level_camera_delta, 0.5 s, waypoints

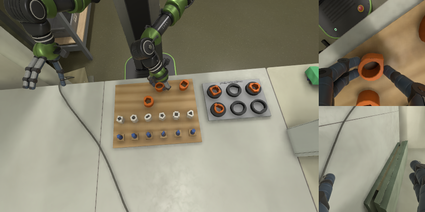R -436 487 282, -15 53 -84, -10 -85 -52, 126, tips 0 -75 146, 12 74 147, -12 74 147. L -38 703 374, -2 100 1, 81 3 -59, 37, tips 0 27 146, 12 -28 147, -12 -28 147. Base. Camera 742, -5 93 35, 100 6 0

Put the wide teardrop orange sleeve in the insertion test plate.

R500500500i500500500m500500500 L516469498500499500483t500483494i500514496m500513496 B500500500
